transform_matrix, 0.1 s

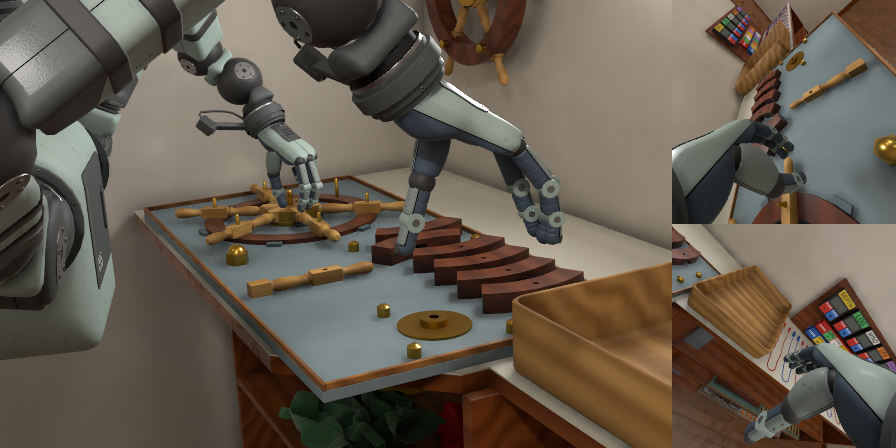R 441 -410 241, 0 1 -100, 100 7 0, 81, tips 13 -10 103, 18 89 104, 3 90 105, -11 90 102. L 371 334 88, 0 -1 -100, -72 70 -1, 27, tips 12 -19 104, 20 -59 105, 5 -59 105, -8 -33 55. Base. Camera 267 -1051 438, 11 96 -27, 99 -14 -7
right matrix: -0.066 0.998 0.001 0.441 0.998 0.066 0.006 -0.410 0.006 0.001 -1.000 0.241; gripper: 0.081; thumb: 0.013 -0.010 0.103; index: 0.018 0.089 0.104; middle: 0.003 0.090 0.105; ring: -0.011 0.090 0.102
left matrix: -0.697 -0.717 0.001 0.371 -0.717 0.697 -0.007 0.334 0.004 -0.005 -1.000 0.088; gripper: 0.027; thumb: 0.012 -0.019 0.104; index: 0.020 -0.059 0.105; middle: 0.005 -0.059 0.105; ring: -0.008 -0.033 0.055
base: 0.000 0.000 0.000

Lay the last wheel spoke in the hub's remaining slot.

right matrix: -0.066 0.998 0.001 0.441 0.998 0.066 0.007 -0.410 0.007 0.001 -1.000 0.240
left matrix: -0.825 -0.564 -0.001 0.375 -0.564 0.825 -0.006 0.273 0.004 -0.004 -1.000 0.088; thumb: 0.012 -0.020 0.104
